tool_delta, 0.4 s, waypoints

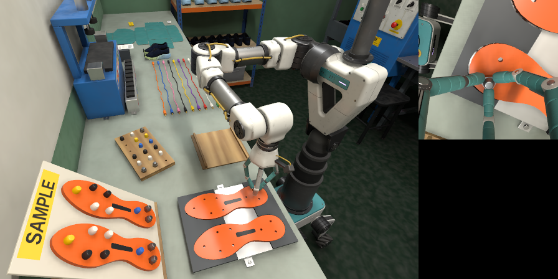R 168 654 474, 0 100 0, -97 0 -22, 12, tips 0 -11 199, 11 7 199, -11 7 199. Base. Camera 1529, 1 67 74, 100 -2 0

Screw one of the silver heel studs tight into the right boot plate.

R500500500500500614499t500519493i477486489m523486489 B500500500
